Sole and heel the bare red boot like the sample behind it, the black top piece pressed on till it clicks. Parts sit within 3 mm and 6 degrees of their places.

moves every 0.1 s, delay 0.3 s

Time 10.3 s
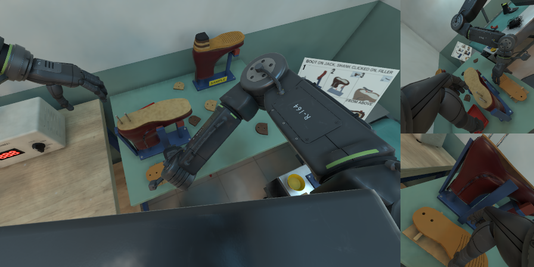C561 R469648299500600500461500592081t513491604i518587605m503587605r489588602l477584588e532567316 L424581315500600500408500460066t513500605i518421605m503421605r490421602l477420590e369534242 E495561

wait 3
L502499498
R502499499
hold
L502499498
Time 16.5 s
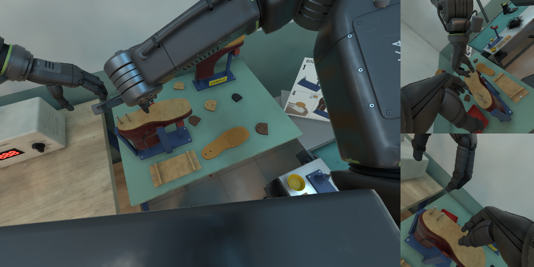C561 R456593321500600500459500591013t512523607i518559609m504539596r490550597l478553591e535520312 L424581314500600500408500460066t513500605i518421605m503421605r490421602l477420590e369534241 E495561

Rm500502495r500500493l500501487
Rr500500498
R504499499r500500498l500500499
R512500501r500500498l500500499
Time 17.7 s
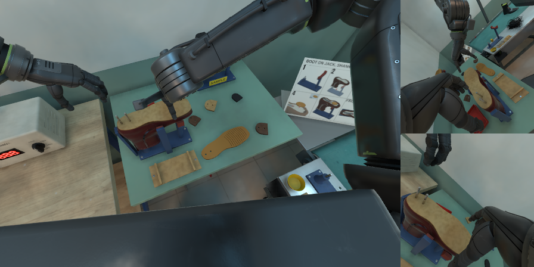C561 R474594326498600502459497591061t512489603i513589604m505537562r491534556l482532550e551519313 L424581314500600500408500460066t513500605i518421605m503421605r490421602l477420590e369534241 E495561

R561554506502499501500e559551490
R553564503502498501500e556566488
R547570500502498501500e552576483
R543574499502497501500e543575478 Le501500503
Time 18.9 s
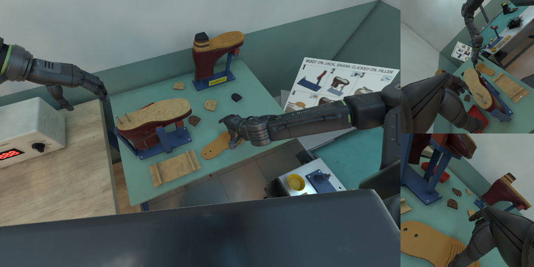C561 R521647332493599508454490588061t512489603i513589604m505537562r492534556l482532550e598564299 L424581314500600500408500460066t513500605i518421605m503421605r490421602l477420590e368535241 E495561

R502504499
hold
hold
hold
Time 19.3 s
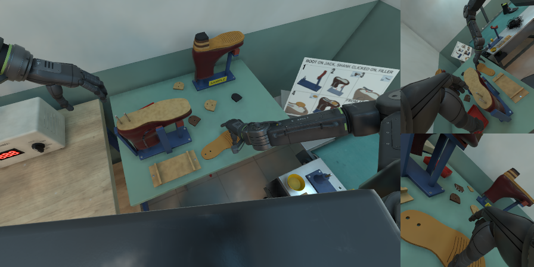C561 R523652331493599508453490588061t512489603i513589604m505537562r492534556l482532550e599568297 L424581315500600500408500460066t513500605i518421605m503421605r490421602l477420590e368535241 E495561

hold
hold
R500499499
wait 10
R500508500498500498500
R500517501495499496500
R500526501494499495500
R500529500495499495500
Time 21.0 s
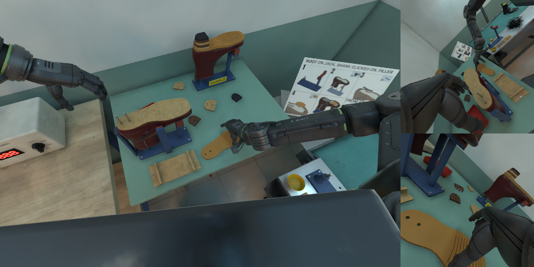C561 R523652331493599508453490588061t512489603i513589604m505537562r492534556l482532550e599568297 L424581315500600500408500460066t513500605i518421605m503421605r490421602l477420590e368535241 E495561

R500529499
R500525499
R501517499
hold
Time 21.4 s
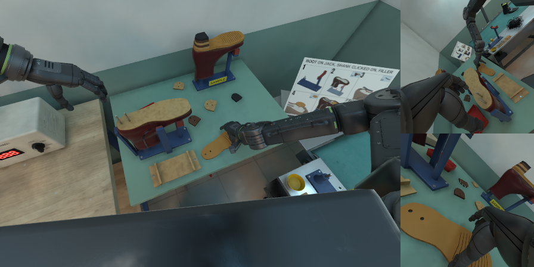C561 R523659332497600503452496588061t512489603i513589604m505537562r492534556l482532550e595570300 L424581315500600500408500460066t513500605i518421605m503421605r490421602l477420590e368535241 E495561

hold
hold
hold
hold
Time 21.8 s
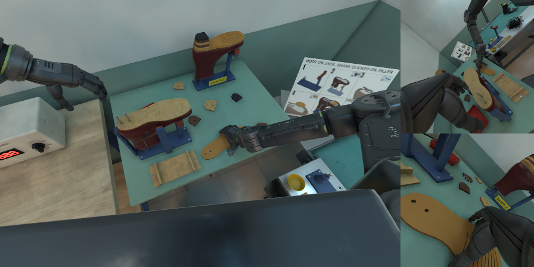C561 R523666332499600502452498588061t512489603i513589604m505537562r492534556l482532550e593574300 L424581314500600500408500460066t513500605i518421605m503421605r490421602l477420590e368535241 E495561

R501500499t501508502i500494501
R501498499t501511502i500491502e499497502
Ri500491501
Rt500509501i500493500
Rt500507501i500499500
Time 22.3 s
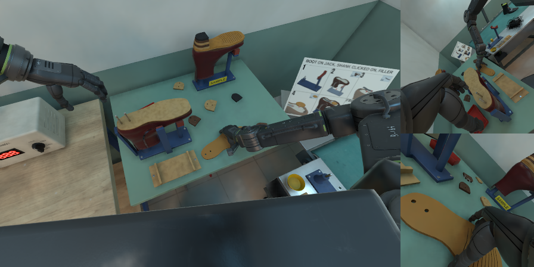C561 R523666332499600501452499588061t512489603i513588604m505537562r492534556l482532550e592574301 L424581315500600500408500460066t513500605i518421605m503421605r490421602l477420590e368535242 E495561

Ri500496501
Rt500507502i500495502m500500498r500500498l501501498
Rt500508501i500493501m500500497l501500498
Rr500500497
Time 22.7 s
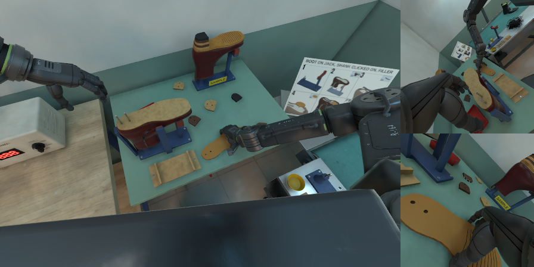C561 R523665332499600501452499588052t513494604i513581605m505537562r492534556l482532550e592573301 L424581315500600500408500460066t513500605i518421605m503421605r490421602l477420590e368535242 E495561

Rm500500497l500500498
Rr500500498
Rt501508502i500496501r500501498
R501503499
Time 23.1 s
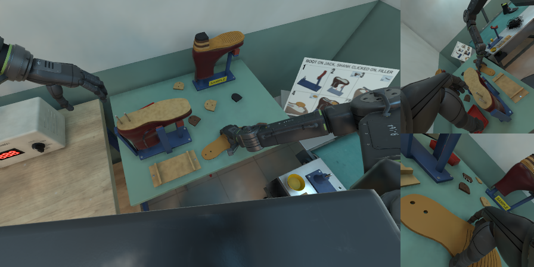C561 R523665332499600501452498588051t512494604i513580605m505537559r492534553l482533548e592573301 L424581315500600500408500460066t513500605i518421605m503421605r490421602l477420590e368535242 E495561

R501505499
R501506499
R501506499
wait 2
Rt501511501i501493500
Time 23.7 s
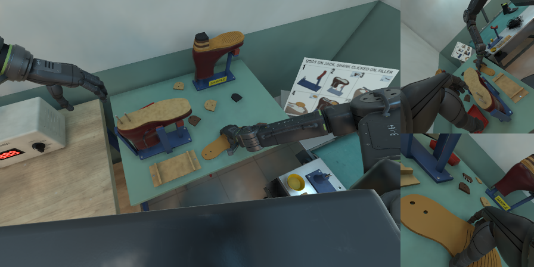C561 R523665332499600501452498588051t512494604i512579606m505537558r492534551l482533547e592573302 L424581315500600500408500460066t513500605i518421605m503421605r490421602l477420590e368535242 E495561

Rt501518502i501486501m500500499l500501499
Rt502526501i502478500m500500498r500501498
Rt502528501i502477500l500501498
Rm500500498r500500498
Rm500500498r500501498l500501498
R501503499m500500498
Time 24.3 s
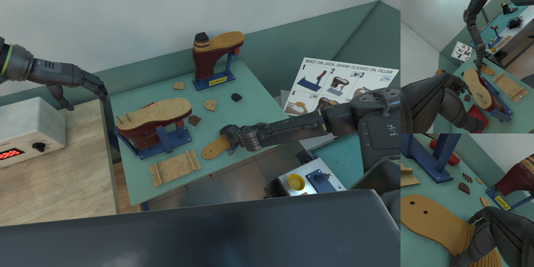C561 R523665333499600502452498588051t512494604i512578606m505537556r492535550l482534546e592573302 L424581315500600500408500460066t513500605i518421605m503421605r490421602l477420590e368535242 E495561

R501501499
R501500499
hold
Rm500501499r500500499l500500499
hold
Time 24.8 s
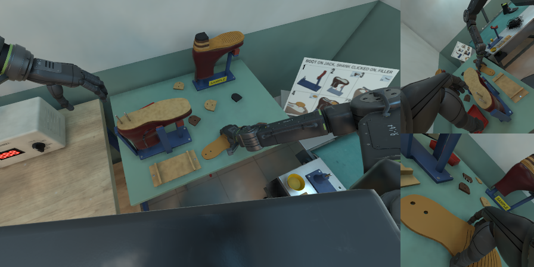C561 R523665332499600501452498588049t512496604i513578606m505537554r492536548l482535544e592573302 L424581315500600500408500460066t513500605i518421605m503421605r490421602l477420590e368534242 E495561

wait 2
R501491500
R501480500
R501461500
R499445498
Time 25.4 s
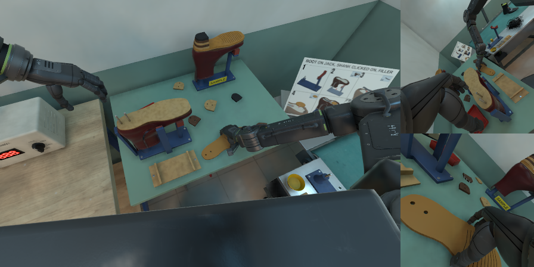C561 R523665332499600501452498588048t512497604i513577606m505538553r492536547l481535543e592573301 L424581315500600500408500460066t513500605i518421605m503421605r490421602l477420590e368535242 E495561

R496431498
R492423497
R486420496
R481420496499500500500
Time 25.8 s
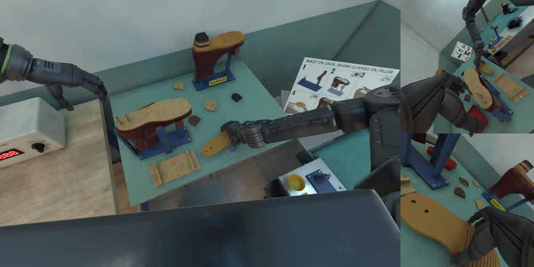C561 R523655332499600502452498588047t512498604i513578606m505538553r492536547l481535543e595567300 L424581314500600500408500460066t513500605i518421605m503421605r490421602l477420590e368535241 E495561

R474422495
R468424494e484458513
R461427493e474457518
R454431492500501500500e462457523
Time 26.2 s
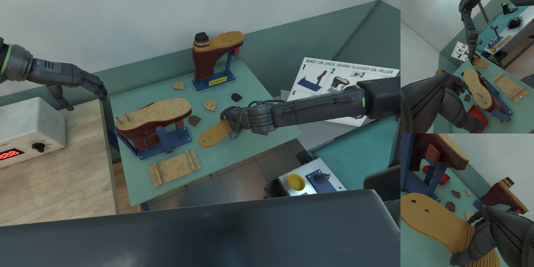C561 R519631332499600502452497588047t512498604i513578606m505538553r492536547l481535543e599555300 L424581315500600500408500460066t513500605i518421605m503421605r490421602l477420590e368535241 E495561

R447437493e452453524
R441443494500502500500e443454524
R434454496500502500500
R428466498500504500500
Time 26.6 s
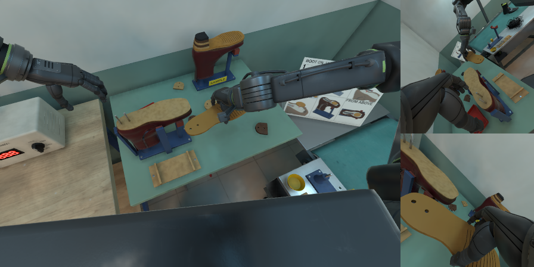C561 R506605330499600502453498588047t512498604i513578606m505538553r492536547l481535543e589538306 L424581315500600500408500460066t513500605i518421605m503421605r490421602l477420590e368534241 E495561

R424483500500506500500e416480520
R423497503500509500500e408478512
R430507504500510501500e414486506
R440511504501511501500
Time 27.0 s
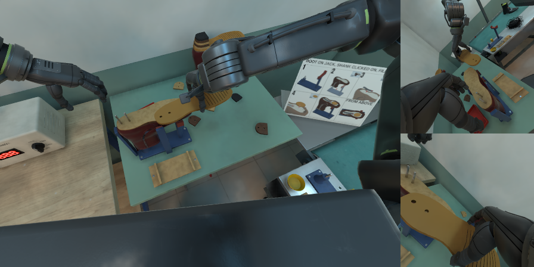C561 R485591329499600502456498590047t512498605i513578606m505538553r492536547l481535543e566528314 L424581314500600500408500460066t513500605i518421605m503421605r490421602l477420590e368535241 E495561

R456511503501509501500
R471509502501506501500
R485505501
R494503501501502501500
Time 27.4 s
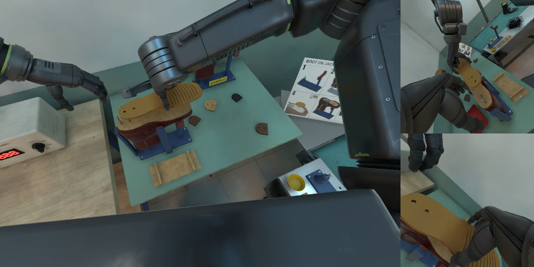C561 R463593330500600501466499594047t512498605i513578606m505538553r492536547l481535543e542525315 L424581314500600500408500460066t513500605i518421605m503421605r490421602l477420590e369535241 E495561

hold
hold
R501499499
hold
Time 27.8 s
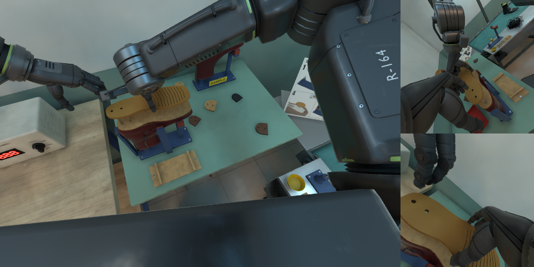C561 R457595331500600501470498595047t512498605i513578606m505538553r492536547l481535543e537527315 L424581314500600500408500460066t513500605i518421605m503421605r490421602l477420590e369535241 E495561

Rt502522500i501477499
hold
R502499499
R503499499
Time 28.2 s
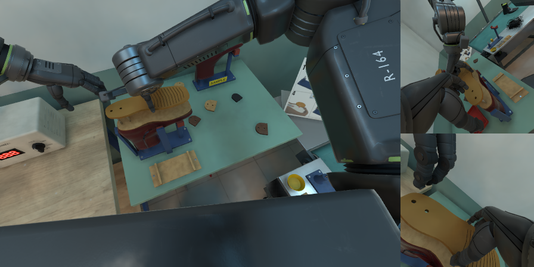C561 R457596331499600502470498595047t512498605i513578606m505538553r492536547l481535543e537527315 L424581314500600500408500460066t513500605i518421605m503421605r490421602l477420590e369535241 E495561

hold
hold
hold
hold
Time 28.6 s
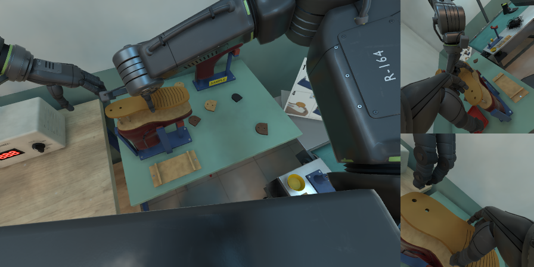C561 R457596331499600502470498595047t513498604i513577606m505538553r492536547l481535543e537527315 L424581314500600500408500460066t513500605i518421605m503421605r490421602l477420590e369535241 E495561

Rt500522500
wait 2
R502500499500498499500 L510509502
R502502500501497498500 L519519505
R502504500501497497500 L526530508
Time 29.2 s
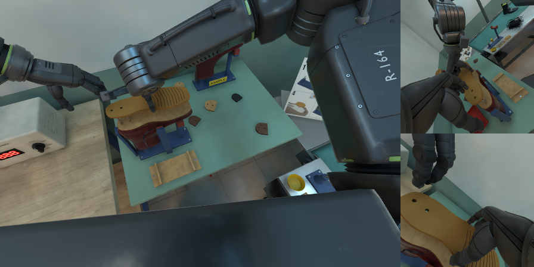C561 R457596331499600502470498595047t513498604i513577606m505538553r492536547l481535543e537527315 L424581314500600500408500460066t513500605i518421605m503421605r490421602l477420590e369535241 E495561

R502504500 L528534509
R502504499 L524532507
R502503499 L517525504
R501504498 L510518501
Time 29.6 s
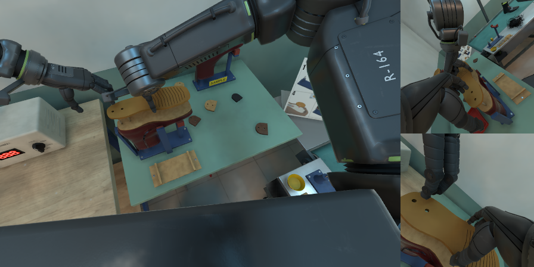C561 R458597331501600502467498595047t513498604i513577606m505538553r492536547l481535543e537527315 L429588317499600500408499460066t513500604i518421605m503421605r490421602l477420590e371531248 E495561

R501505498 L505512499
R501506498 L502509498
R501506499 L501508498500499500500
hold
